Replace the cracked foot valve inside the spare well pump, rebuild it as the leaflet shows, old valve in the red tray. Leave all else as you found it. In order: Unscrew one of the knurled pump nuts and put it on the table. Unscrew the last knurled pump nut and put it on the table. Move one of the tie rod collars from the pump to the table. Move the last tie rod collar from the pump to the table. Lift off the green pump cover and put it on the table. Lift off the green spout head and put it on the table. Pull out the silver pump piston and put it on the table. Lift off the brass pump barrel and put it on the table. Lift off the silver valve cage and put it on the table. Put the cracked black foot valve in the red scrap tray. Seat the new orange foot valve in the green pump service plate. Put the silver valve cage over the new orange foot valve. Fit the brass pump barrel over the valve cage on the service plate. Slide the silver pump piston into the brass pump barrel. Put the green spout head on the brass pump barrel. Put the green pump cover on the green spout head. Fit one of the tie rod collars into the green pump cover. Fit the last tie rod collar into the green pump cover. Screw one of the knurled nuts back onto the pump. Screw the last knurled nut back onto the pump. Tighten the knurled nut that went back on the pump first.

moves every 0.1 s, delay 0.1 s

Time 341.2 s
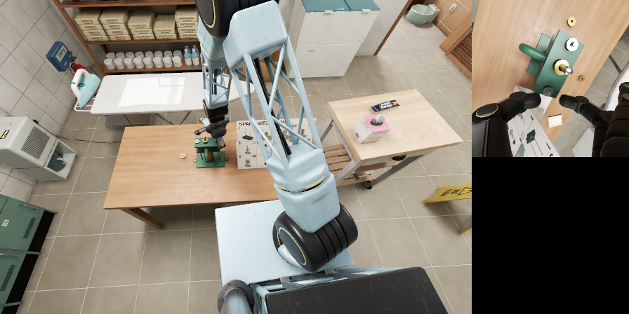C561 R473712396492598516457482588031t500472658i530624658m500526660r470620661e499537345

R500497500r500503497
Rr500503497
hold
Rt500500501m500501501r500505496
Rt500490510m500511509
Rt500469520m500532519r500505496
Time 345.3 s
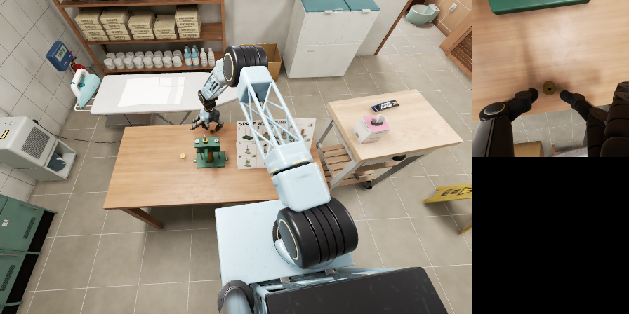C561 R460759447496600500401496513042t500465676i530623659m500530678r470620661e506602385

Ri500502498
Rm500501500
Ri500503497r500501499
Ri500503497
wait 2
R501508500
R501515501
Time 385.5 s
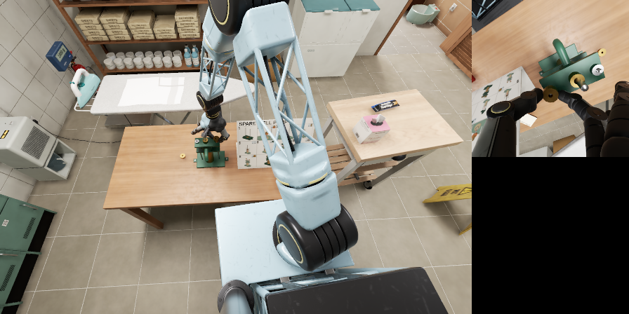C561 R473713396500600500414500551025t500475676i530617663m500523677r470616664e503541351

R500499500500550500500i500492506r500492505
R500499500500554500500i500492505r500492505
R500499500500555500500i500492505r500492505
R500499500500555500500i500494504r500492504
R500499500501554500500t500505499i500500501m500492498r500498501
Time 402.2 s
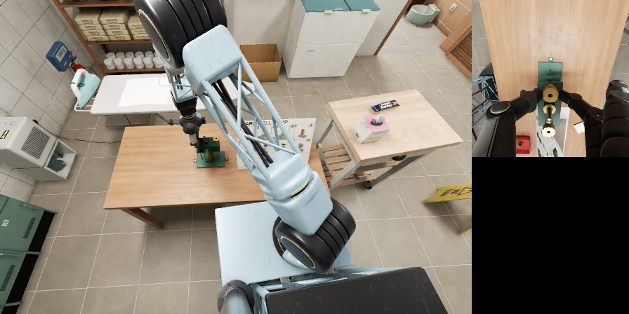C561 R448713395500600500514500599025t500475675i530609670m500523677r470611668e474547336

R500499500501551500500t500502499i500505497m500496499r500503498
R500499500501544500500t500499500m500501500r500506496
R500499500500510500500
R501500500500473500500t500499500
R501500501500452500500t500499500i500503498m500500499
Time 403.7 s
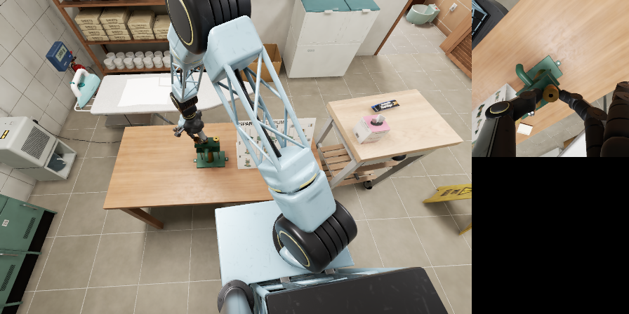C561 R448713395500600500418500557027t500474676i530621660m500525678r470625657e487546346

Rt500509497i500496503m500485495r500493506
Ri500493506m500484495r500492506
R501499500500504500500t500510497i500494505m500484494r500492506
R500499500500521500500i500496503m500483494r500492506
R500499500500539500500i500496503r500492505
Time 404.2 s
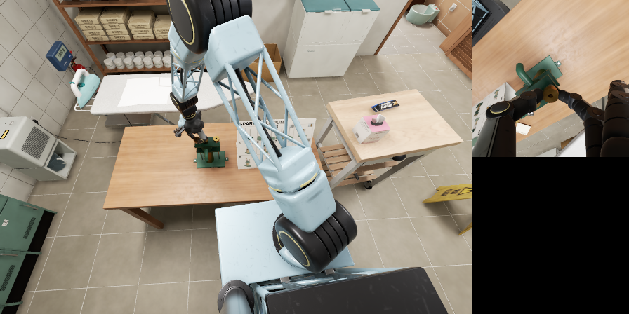C561 R448713395500600500421500561024t500476675i530612667m500523677r470615665e486545345

R500499500500549500500i500497502r500492505
R500499500500551500500r500492505
R500499500500551500500r500492505
R500499500500551500500i500499500r500492505
R500499500500551500500
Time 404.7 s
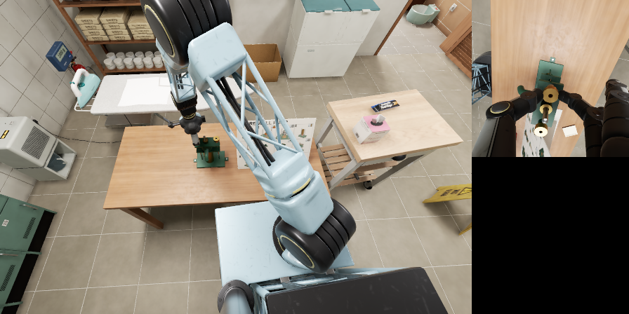C561 R448713395500600500496500600024t500475675i530608670m500523677r470603673e476547337

R501499500500551500500t500507498i500499500m500488496r500497501
R501499500500550500500t500502499i500501500m500496499r500502499
R500499499501544500500t500500499m500501500r500504498
R500499499501510500500t500500499
R501499500500473500500t500499500m500501500
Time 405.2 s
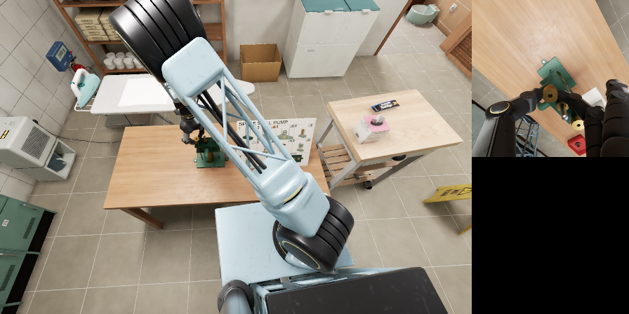C561 R448713395500600500571500570027t500474675i530609670m500524678r470602673e468548331

R501499501500452500500
R501500501500448500500t500497500m500501499
R500500499500448499500
R500500500500448499500m500501500
R500500500500449500500e519497515
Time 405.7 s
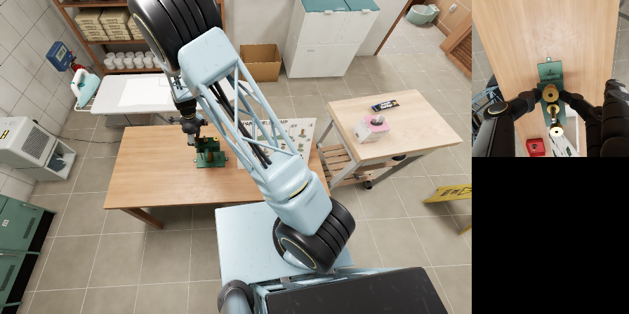C561 R448713394500600500496500600032t500472675i530608670m500526677r470603673e478546339

R501500500499450500500t500499501i500517486r500522484
R501500500499450500500t500502501m500496500
R501500500500456500500t500503501m500496500
R501500500500490500500i500508493m500496500
R500499499500527500500t500501500m500501500
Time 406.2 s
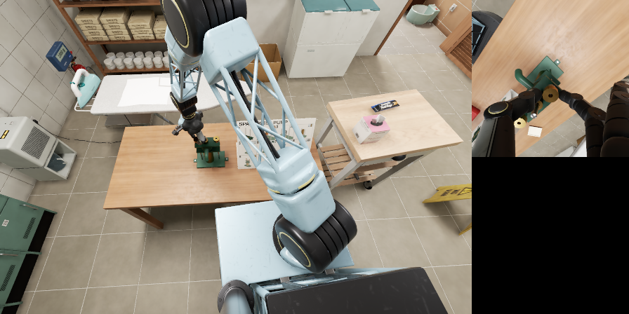C561 R448713394500600500423500564029t500473676i530620661m500525678r470623658e486545345

R499500499500547500500t500502499i500504497m500495498r500499500
R500500500500552500500t500506498i500499500m500489496r500495504
R501500501500552501500t500510497i500494505m500482494r500493506
R501500500500551501500t500510497i500492506r500492506
R501499499500551500500i500492506m500483495r500492506
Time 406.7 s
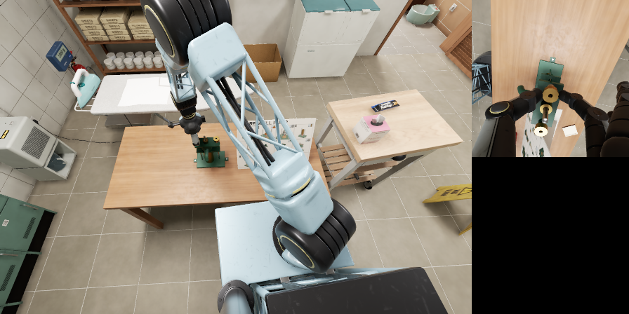C561 R448713395500600500496500600027t500474675i530619662m500524677r470619662e477546338

R501499499500551500500t500508497i500496503m500487496r500496503
R500499500500551500500t500503499i500502499m500496499r500502499
R501499500500544500500t500499500i500505496m500500499r500505496e478507481
R500500500500510499500m500501500
R500500499501472499500t500499500i500502498m500501500
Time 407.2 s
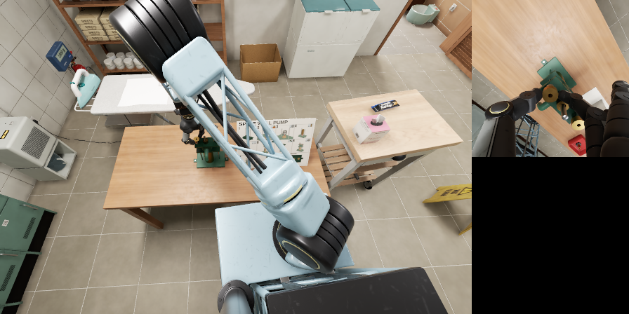C561 R448713395500600500571501570029t500472676i530617664m500525677r470617663e467549330

R501500501501452500500t500499500i500503498m500501500
R501500500500448500500t500498500i500503498m500501500
R500499500499449500500t500498500i500505496r500502499
R499499500499449500500i500505496r500503498
R501500500500449500500i500505496m500501500r500504497
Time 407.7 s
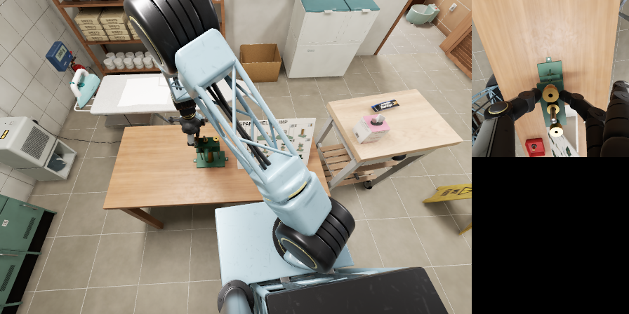C561 R448712395500600500496500600033t500471676i530618663m500527678r470620661e478546339

R501500500500449500500t500501500i500506495m500499500r500504496
R500500499500450500500t500505500m500496500
R500500500500453500500r500502498
R501500500500470500500t500505500m500496500
R501500500499488500500t500502499i500501499m500496499r500500501
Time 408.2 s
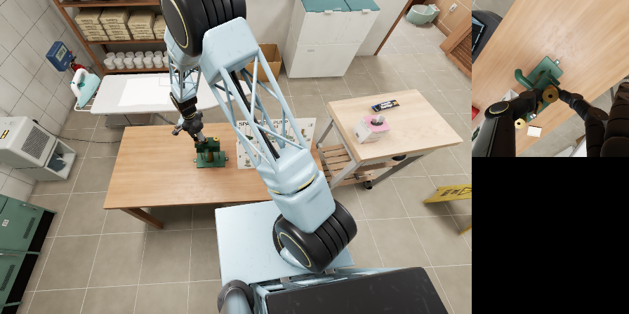C561 R448713395500600501420500561029t500473676i530623659m500526678r470624657e487545345

Rt500505498i500498502m500489496r500495504
R500500500t500509496i500494505m500482493r500493506
R500499500500504500500i500491507m500483494r500493506
R501499500500521500500t500510497i500491507m500483495r500492506
R501499500500540500500i500494504r500492506
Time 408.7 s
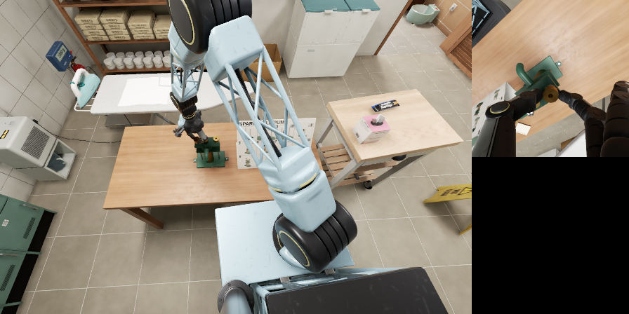C561 R448713395500600500420500560027t500474675i530613666m500524677r470618663e486546345

R500499499500550500500t500510497i500497502r500492506
R500499499501551500500m500483494r500492505
R500499500501551500500r500492505
R500499500500551500500r500492505
R500499500500551500500r500492505
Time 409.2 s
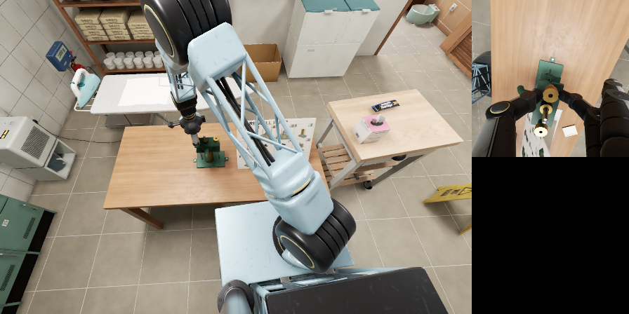C561 R448713395500600500496500600026t500474675i530606672m500524678r470606671e476546337

R501499500500550500500t500508498i500502499m500487496r500495502
R501499500500550500500t500503499i500501500m500496499r500501499
R500499500500544500500t500500499m500501500r500506497
R500499500501510500500t500499500
R501500500501473500500m500501500
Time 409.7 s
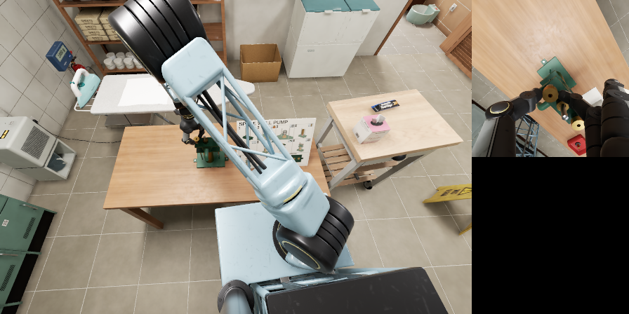C561 R448713395500600500571500570029t500473676i530606672m500525678r470604672e468549331

R501500500500452500500t500499500
R501500500500448500500t500498500m500502500e518495515
R500499500500449500500i500502499r500501499
R500499499500449499500
R501500500500449499500t500499500i500506496r500505496
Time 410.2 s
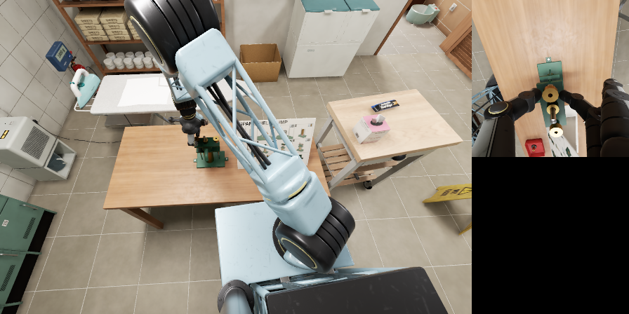C561 R448713395500600500496500600033t500471676i530606672m500527678r470606671e477546338

R500500500499449500500t500501500i500518486m500498500r500518486
R500500500499450500500t500504500m500495500
R501500501500456500500i500512490
R501500500500490500500t500504500m500500501r500505496
R500500499500527500500t500502499i500501499m500494498r500501500
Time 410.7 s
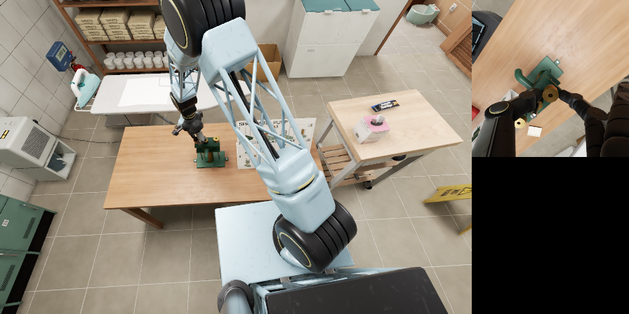C561 R448713395500600501423500564029t500473676i530624658m500526678r470623658e485546345

R499500499500548500500t500506498i500496503m500487495r500495505
R499500499500552501500t500510497i500492507m500481493r500493506
R501500500500552501500t500509497i500491507m500483494r500490508
R501499500500551500500t500510497i500493505m500483495r500491507
R501499500500551500500i500494504r500492506
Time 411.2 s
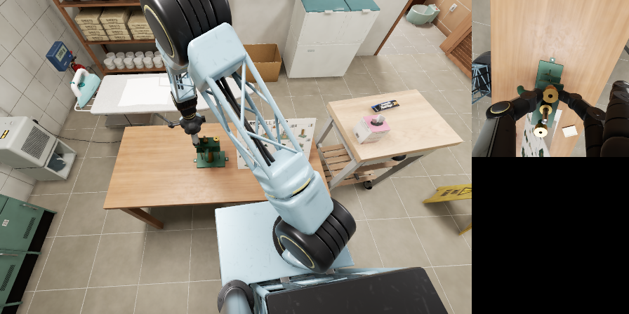C561 R448713395500600500496500600025t500475675i530614666m500523677r470616664e476547337

R501499499500551500500t500508498m500487496r500495503
R501499499500551500500t500503499i500501499m500496498r500501499
R501500499500544500500t500499500i500503498m500501500r500505496
R500500499500510500500
R501500500500473500500t500499500m500501500
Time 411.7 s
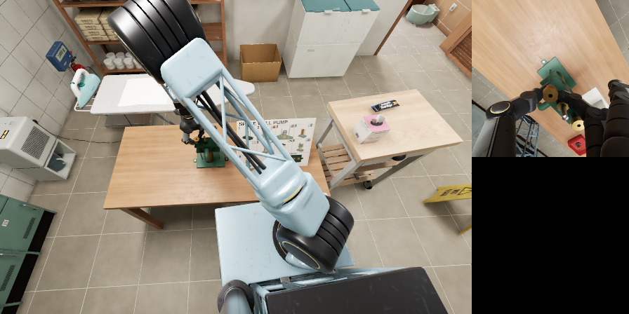C561 R448713395500600500571500570027t500474675i530612667m500524678r470614666e468549331

R501500501500452500500t500499500
R500500501500448500500t500497499m500502499
R500499500500448500500t500498499
R500499500500449500500
R501500500500449500500t500498500i500505496m500501500r500504497
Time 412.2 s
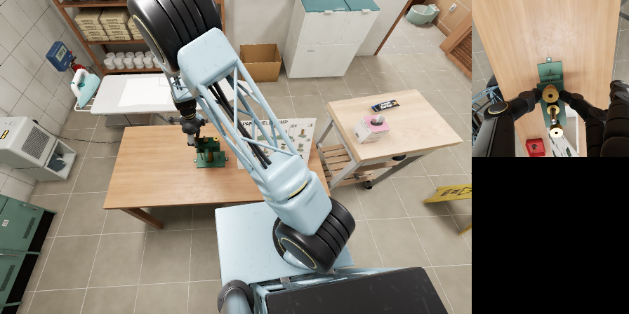C561 R448713395500600500495500600032t500471675i530613666m500527677r470615664e478546339

R501500500500449500500t500500501i500511491m500500501r500509492
R501500500500450500500t500503501m500497501e518499514
R500500500500453500500
R500500500500470500500t500504500m500495500
Rt500501500i500501499m500498500r500501500
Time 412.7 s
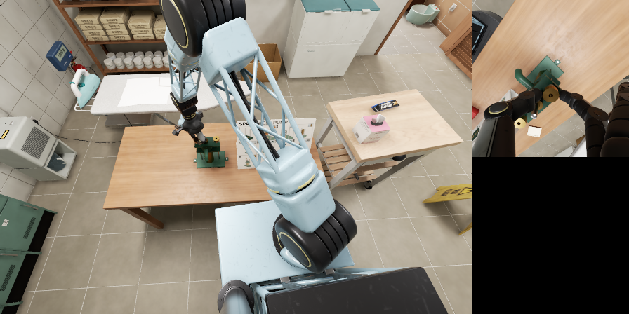C561 R448713395500600500420500560029t500473676i530624658m500525678r470624657e487546346

R500500499500499500500t500503499i500499501m500493498r500499501
Rt500507497i500495504m500487495r500494505
R500500500500504500500t500510496i500493506m500483493r500493506
R501500500499521500500i500493506r500492506
R501499499500539500500t500510497i500492506m500483494r500492506
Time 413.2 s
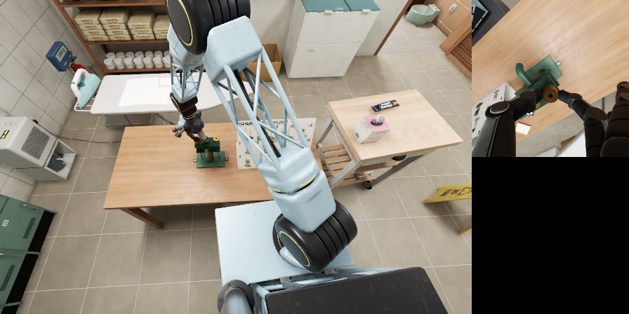C561 R448713395500600500421500561025t500475675i530619662m500523677r470619661e486546345

R501499499500549500500i500492506r500492506
R500499499500551500500i500492506r500492505
R500499500500551500500i500492505r500492505
R500499500500551500500i500495503r500492505
R500499500501551500500r500492505
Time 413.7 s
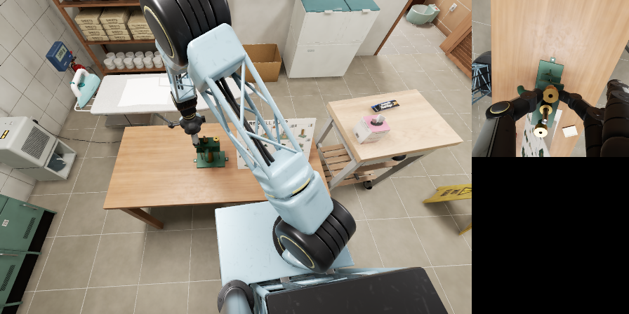C561 R448713394500600500496500600025t500475675i530607671m500523677r470607670e475547337

R501499500501551500500t500507498i500499501m500487496r500495503
R501499500500551500500t500503499i500500501m500496499r500501499
R500499500500544500500t500500499i500501500m500501500r500505497
R500499500500510500500t500499500
R501499499500473500500m500501500
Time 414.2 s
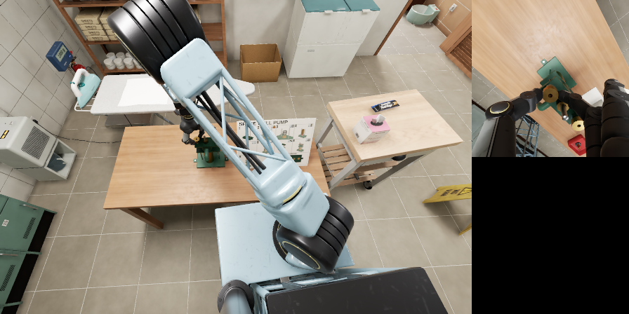C561 R448713395500600500571500570027t500474675i530607671m500524678r470605671e467549331

R501500500500452500500t500499500
R501500500500448500500t500498500m500501500
R500500500500448500500t500498500
R500500500500449500500
R500500501500450500500
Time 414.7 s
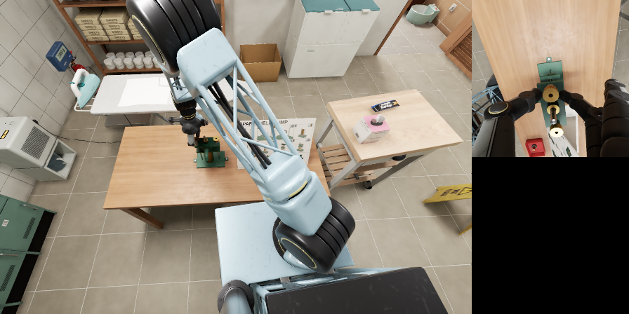C561 R448713394500600500495500600031t500472675i530607671m500526678r470606670e478546339

R500500500500450500500t500500501i500518486m500498500r500518487e518498514
R501500500500449500500t500503501m500495500
R501500500499456500500t500504500r500514489
R501500500499490500500t500502500m500499500
R500500499500527500500t500502499i500501499m500495498r500500499
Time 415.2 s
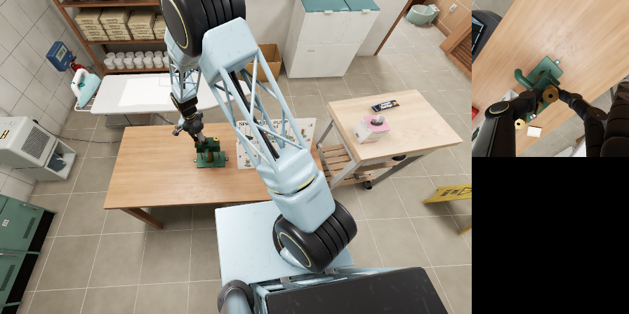C561 R448713395500600500423500564028t500473676i530624658m500524678r470623658e486546345

R499500498500548500500t500506498i500497503m500489496r500494505
R500499499500552500500t500510496i500492506m500482493r500492506
R501499501500552500500i500490508r500492506
R501499500500551500500t500510497m500482494r500492506
R501499500501551500500i500492506r500492505
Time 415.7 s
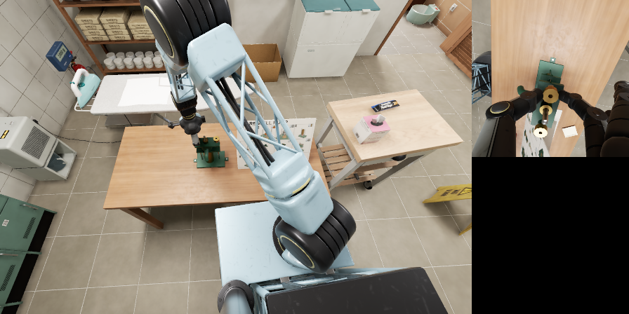C561 R448713394500600500496500600025t500475675i530616665m500523678r470616664e476547337

R501499500501551500500t500507498i500495503m500487496r500495503
R501499499500551500500t500502499i500501499m500496499r500501499
R501499499500544500500t500500499i500505496m500501500r500506496
R501499500500510500500t500499500
R501499499500473500500m500501500
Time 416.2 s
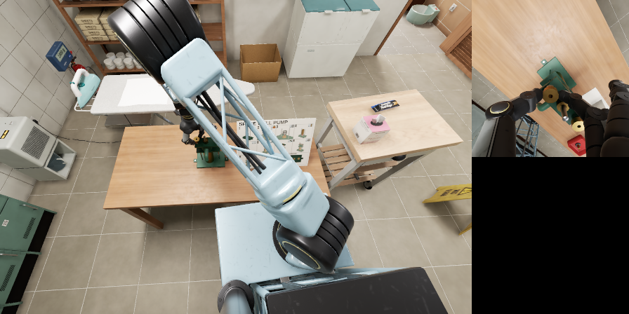C561 R448713395500600500571500570028t500473675i530614666m500525678r470613665e468549331

R501500500500453500500t500499500
R501500500500449500500t500498500m500502499e518495514
R500500500500448500500t500498500
R500499500500449500500t500498500
R501500501500449500500t500499500
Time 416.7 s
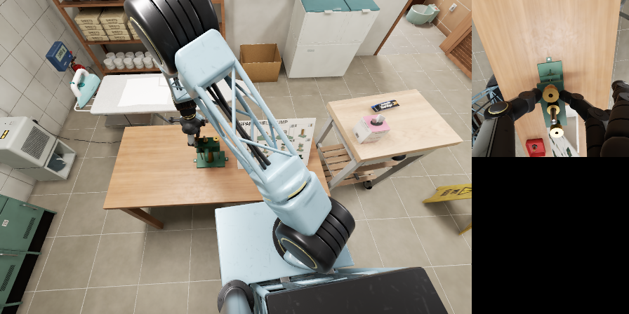C561 R448713394500600500495500600032t500472675i530615664m500527677r470615664e477546339

R501500501500449500500t500500501i500509492m500500501r500509493
R500500500500449500500t500504501m500497501
R500500500500453500500i500508494
R500500500499470500500t500505500m500495500r500503498
Rt500503499i500500501m500495499r500501500
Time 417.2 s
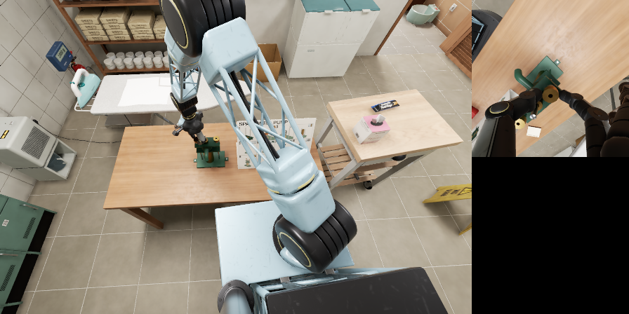C561 R448713395500600500420500560028t500474676i530625656m500525678r470624657e487546346

R500500499500499500500t500507497i500496504m500489496r500495504
Rt500511496i500492507m500483494r500493506
Ri500492507m500483494r500490508
R500499500500504500500t500511497i500490508m500482494r500493506
R500499500500521500500i500491506r500495503
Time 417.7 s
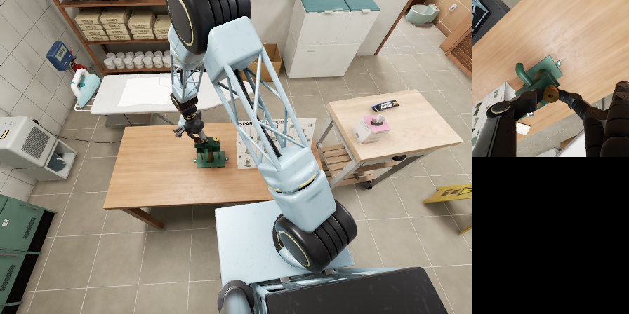C561 R448713395500600500418500558024t500476675i530617663m500523678r470613667e487546346

R500499499500539500500i500493505r500497502
R500499499500549500500t500511496i500496503r500496502
R500499500500551500500i500494504r500494504
R500499500500551500500i500496502
R500499500500551500500i500499500r500495503
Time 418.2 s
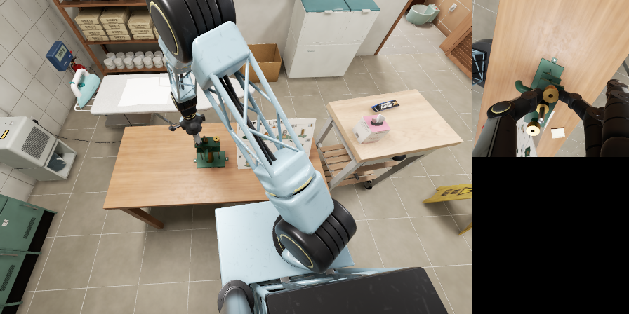C561 R448713395500600500478500598024t500476676i530607671m500523678r470606671e478547339

R500499500500551500500i500499501r500498501
R500498500501551500500t500508497i500497502m500487495
R500498500501551500500t500503499i500498501m500496499r500502499
R500498500500544500500t500500499m500501500
R501499500500510500500t500499500
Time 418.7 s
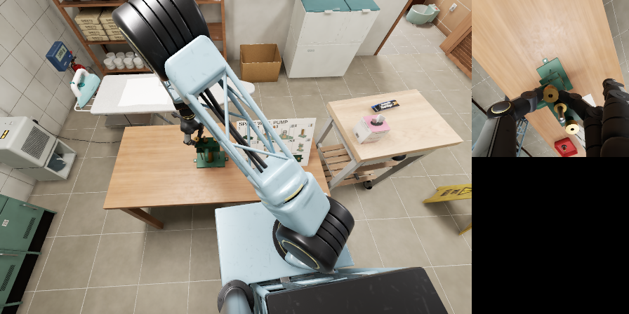C561 R448713395500600500564500577026t500475676i530603673m500524678r470604673e467549331

R501499500500472500500m500500499
R501500500500452500500t500499500m500500499e517494514
R501500500500448500500t500497500m500503500
R500500500500448500500t500496500m500504500
R500500500500449500500
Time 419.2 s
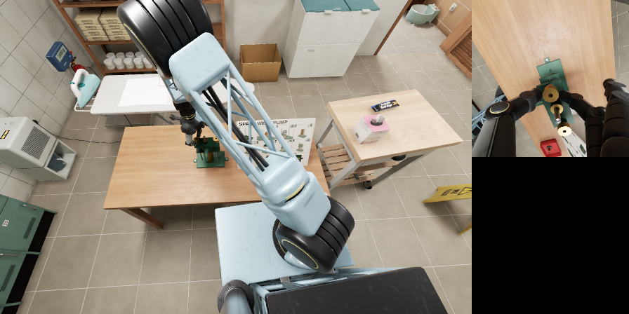C561 R448713395500600500514500599032t500472676i530604672m500527678r470605672e475547337

R501499501500449500500i500505497r500504497
R500500500500449500500t500502500i500520485m500499500r500520485
R500500499499450500500t500505500m500496500
R501500499499457500500
R501500500500490500500t500505500m500496500
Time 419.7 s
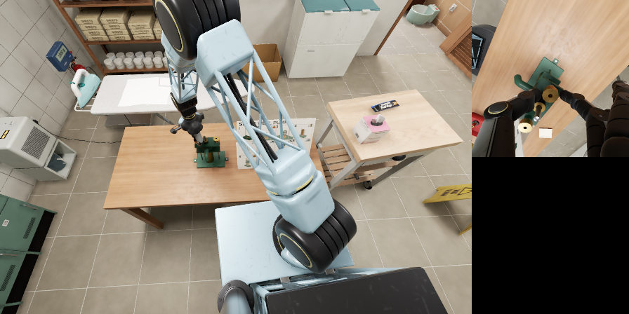C561 R448713394500600500430500572031t500472676i530622660m500527678r470622660e486546345

R500500500500527500500m500496500
R499500499500548500500t500503499i500500501m500494499
R500500500500552500500t500507497i500493506m500488496r500496503
R500500500500552500500t500511496m500483494r500492507
R500500500500551500500i500490508r500492506
